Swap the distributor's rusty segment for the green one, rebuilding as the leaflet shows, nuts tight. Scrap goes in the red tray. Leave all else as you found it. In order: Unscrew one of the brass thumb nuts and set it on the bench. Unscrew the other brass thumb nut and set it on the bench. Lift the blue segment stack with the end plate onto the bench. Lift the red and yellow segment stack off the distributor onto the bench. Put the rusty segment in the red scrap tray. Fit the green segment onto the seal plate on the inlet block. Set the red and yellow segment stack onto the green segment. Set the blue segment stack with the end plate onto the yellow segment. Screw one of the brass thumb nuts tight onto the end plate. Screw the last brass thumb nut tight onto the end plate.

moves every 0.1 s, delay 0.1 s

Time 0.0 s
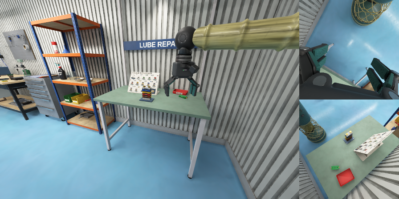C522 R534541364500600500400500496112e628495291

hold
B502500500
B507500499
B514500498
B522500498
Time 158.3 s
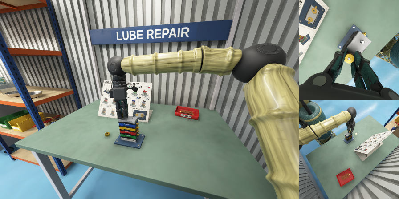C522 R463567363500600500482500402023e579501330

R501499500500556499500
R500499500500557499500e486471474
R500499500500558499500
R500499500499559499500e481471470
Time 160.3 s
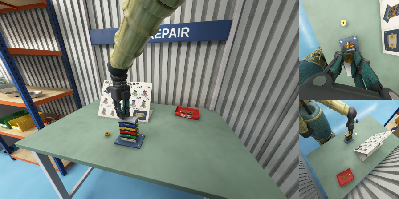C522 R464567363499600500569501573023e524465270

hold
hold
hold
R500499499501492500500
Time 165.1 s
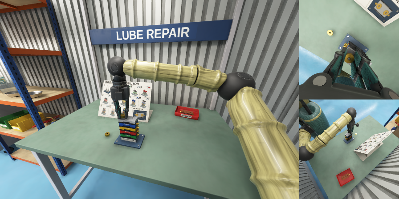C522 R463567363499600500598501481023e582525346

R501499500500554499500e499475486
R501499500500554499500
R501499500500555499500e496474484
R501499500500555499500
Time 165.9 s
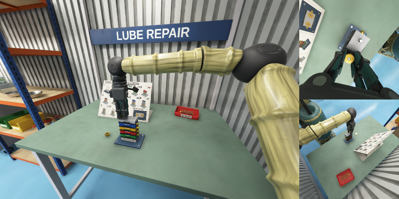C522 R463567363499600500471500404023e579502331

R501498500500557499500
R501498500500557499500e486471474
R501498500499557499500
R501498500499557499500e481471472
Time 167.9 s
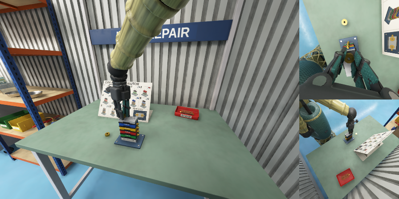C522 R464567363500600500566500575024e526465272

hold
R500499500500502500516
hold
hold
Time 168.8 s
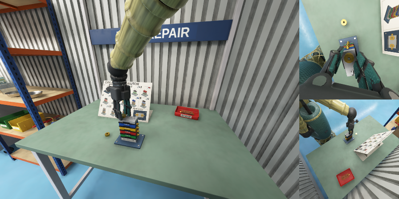C522 R464567363500600500567500574040e526465271

R498488500500495500500e508499501
R494490501500489500500e510500507
R485490504500477500500e511503516
R474490506500465500500e512507527
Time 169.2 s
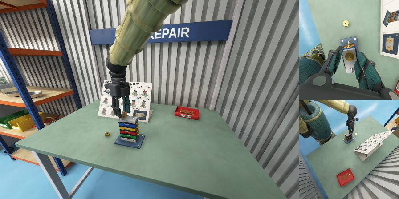C522 R461561364500600500552500585044e529465274

R465491508500457501500e510511535
R462494509500453501500e506515540
R464501508500450501500e505518543
R469510507500449501500e506521544
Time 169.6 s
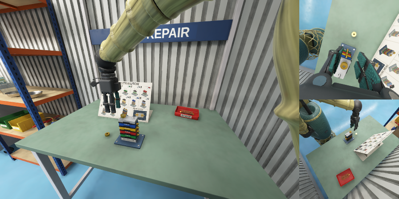C522 R445559367500600500484500599044e532471291

R477520506500449501500e509522543
R483527504500448501500e510524542
R486533503500447501500e512526542
R489537502500447501500e512528541
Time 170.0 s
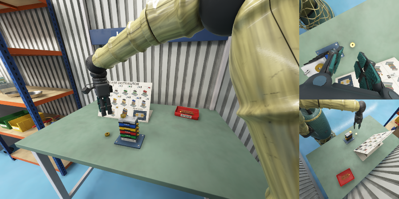C522 R436570369500600500418501558044e536482310

R493540501500448501500e512530540
R495541501500449501500e512532538
R497538501500454501500e511530534
R498534500500462501500e508526527
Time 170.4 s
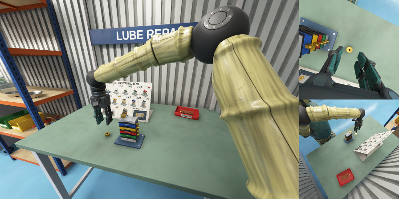C522 R434585369500600499400500493044e540495326

R499524499501473501500e506519519
R500516499501482500500
R500508500500490500500
R500505500500495500500
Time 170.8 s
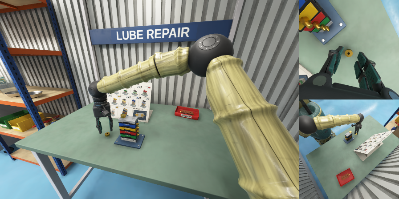C522 R434595369500600500410500457044e541501332

R500502500500498500500
hold
hold
R501509500
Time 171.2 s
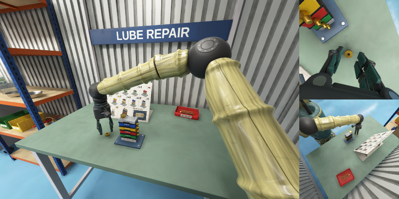C522 R434596369500600500411500454044e542502333

R502517500
R501519500
R500515500e499507505
R500509500
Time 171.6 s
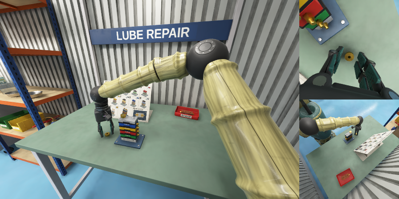C522 R434602369500600500411500454044e541504334

R500503500
hold
R500499499500500500471
hold
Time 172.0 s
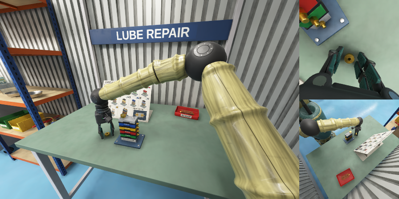C522 R434604370500600500411500454044e541504335

hold
hold
hold
hold
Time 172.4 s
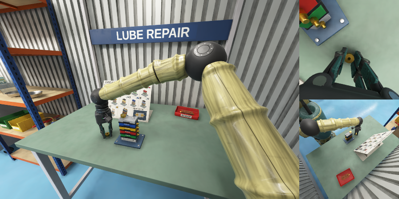C522 R434604369500600500411500454023e541504335

R500500500500500500491
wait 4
R500498500
R500494500500499500500
R500481500500493500500
R500467500500486500500e510496498
R501453499500478500500e514496499
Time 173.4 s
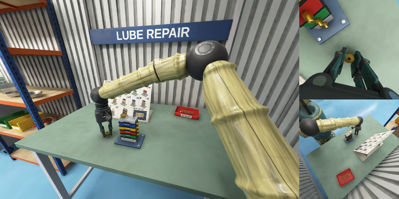C523 R434598370500600500415500448023e543503334

R502444500500473500500e514496498
R503439500500470500500e513495497
R504439499500469500500e511496497
R505438499500469500500e510496497
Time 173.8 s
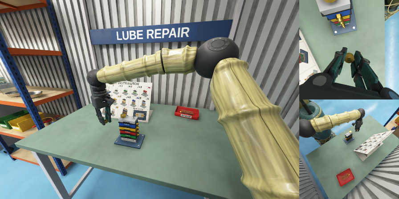C522 R435574369500600500443500418023e549501333

R507438499500469500500e507496497
R508438498500469500500e506496496
R510439498500468500500e505496496
R513440497500468499500e505495496
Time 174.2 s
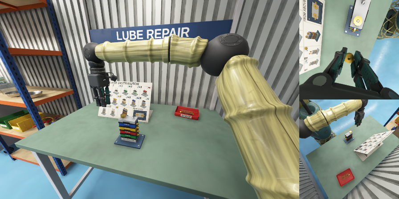C522 R439543368499600500493500400023e553499331

R516440496500468499500e504494495
R519442495500468500500e506490490
R523444495500468500500e507481481
R529446493500468500500e511470469
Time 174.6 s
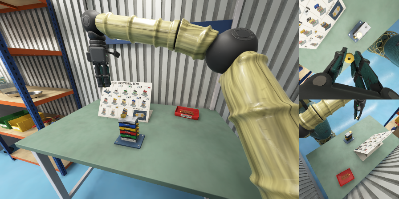C523 R447518366500600500540500408023e556494326

R533450490500468500500e516469466
R536462490501467500500e521477472
R536477492501465500500e526485478
R532498493500462500500e531497491
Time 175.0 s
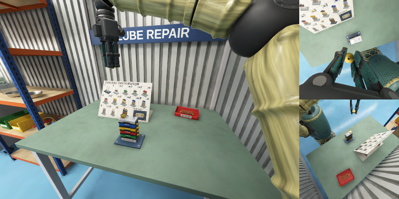C522 R462502363500600501580501440023e565484314

R528516493500457500500
R523537495500454499500
R519552496499453500500
R513559497499455500500e532539531
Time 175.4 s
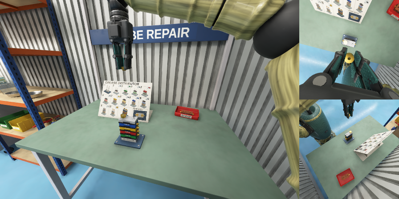C522 R472513360500600501600500494023e582492321

R509560498500459500500e526541531
R505561499500463500500e520539528
R503560498499466500500e516538526
R502555498499470500500e512534522
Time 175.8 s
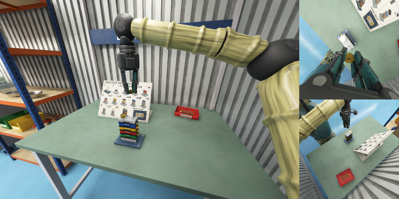C522 R476543360500600501582499558023e591510333

R501548499500475500500e509530518
R500536499500482500500
R499523500500489501500
R499512500500494500500
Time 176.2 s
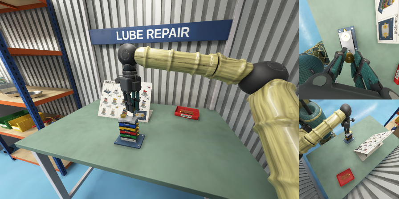C523 R476559359500600500562500579023e594520339

R500506499500497500500
hold
R500500500
hold
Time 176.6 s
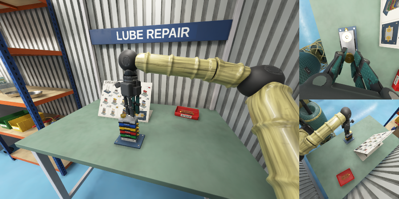C522 R477561359500600500559500580023e594520340

hold
R499503500500496500500
R500507500500493500500
R500507500500491500500
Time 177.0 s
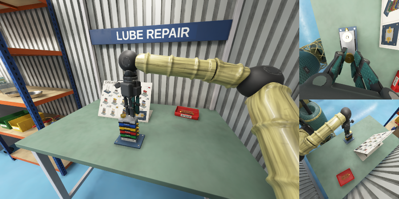C522 R476562359500600500555500583023e594522340

R500504500500490500500
R500503500500490500500e500509505
R500504500500490500500
R500505500500490500500
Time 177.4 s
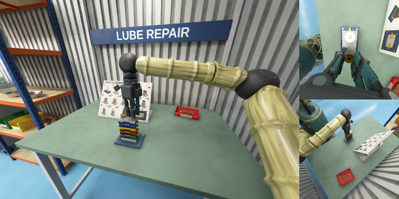C523 R477564360500600500540500592023e594525342

R499504499500490500500
R499503499500490500500
R500504500500491500500
R499502499500495500500
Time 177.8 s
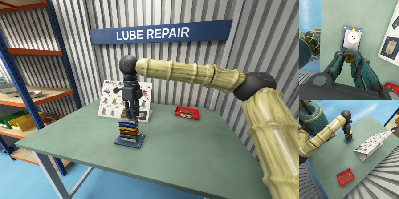C522 R477566360500600501528499596023e594527343

hold
hold
R499502499499522500500e501494497
R499502499499545500500
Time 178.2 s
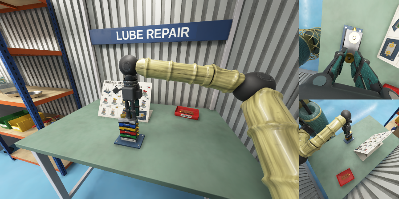C522 R476566359500600500548500588023e594526343

R499502499500553500500e501478487
R499502499499554500500
R499502500499555500500e498476484
R499502499500555499500
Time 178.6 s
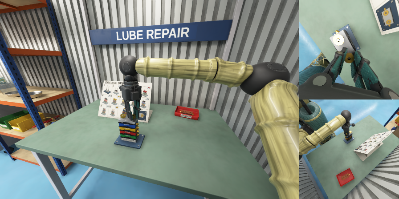C522 R477566360500600500597500526023e594515336

R499502499500555499500e496475483
R499501499500556499500
R499501499499557499500e493473480
R499501499499556499500
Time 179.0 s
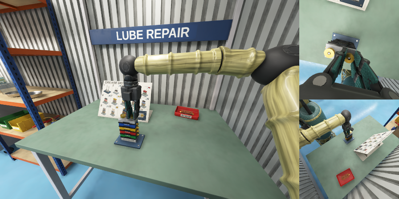C522 R477566360500600500589500454023e593504328

R499501499499557499500e490472478
R499501499500557499500
R499501499500557499500e485471475
R499501499499557499500
